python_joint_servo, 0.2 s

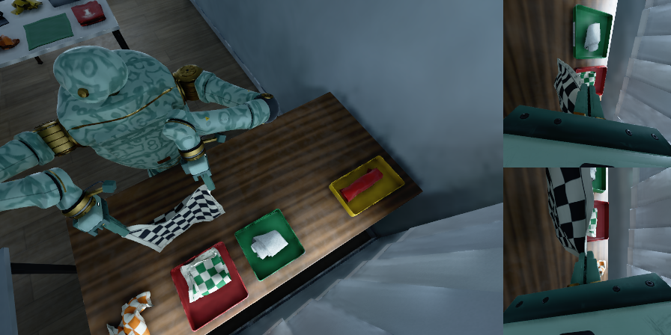R joints 140 48 -103 124 -108 83 -50, 483 -146 352, 48 21 -85, 84 16 52, 2. L joints 108 34 -65 121 133 -140 35, 482 126 350, 50 -1 -87, 86 -17 49, 2. Torso joints 256. Base. Camera 757 117 1005, -37 21 -91, 50 87 0
right.servo_j([2.451, 0.845, -1.799, 2.160, -1.892, 1.447, -0.869])
right.gripper.move(0.002)
left.servo_j([1.886, 0.592, -1.140, 2.108, 2.314, -2.436, 0.607])
left.gripper.move(0.002)
torso.move(0.256)
base.move(0.000, 0.000, 0.000)

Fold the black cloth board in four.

right.gripper.move(0.003)
left.gripper.move(0.003)
